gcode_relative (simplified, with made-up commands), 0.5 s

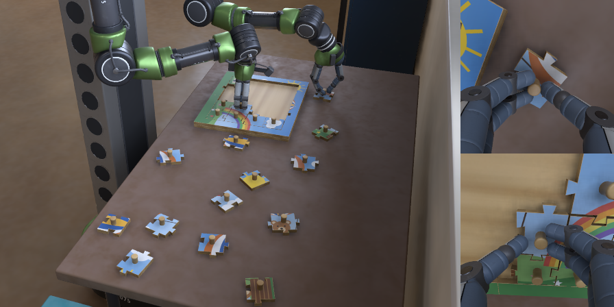R 300 70 38, -5 -2 -100, 36 -93 0, 19, tips 0 -18 146, 12 17 146, -12 17 146. L 491 279 30, 0 0 -100, 82 57 0, 6, tips 0 12 146, 12 -11 147, -12 -11 147. Base. Camera 928 -1207 852, -38 72 -58, 89 46 0

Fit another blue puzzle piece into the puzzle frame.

T1 G91 G1 X0.2 Y-0.5 Z12.0 A0.0 B0.0 C0.0 S19.2
T2 G91 G1 X-5.5 Y-8.6 Z38.9 A0.0 B0.0 C0.0 S3.2
